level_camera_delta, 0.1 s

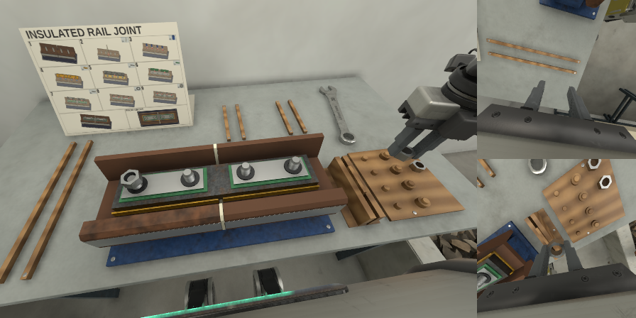R 331 277 233, 0 100 1, 98 0 -19, 29. L -472 212 123, 0 100 -1, 14 -1 -99, 44. Base. Head -8 53. Camera 443, 0 79 61, 100 0 0

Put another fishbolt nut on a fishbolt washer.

R450481495499494500490 L500500500 B500500500
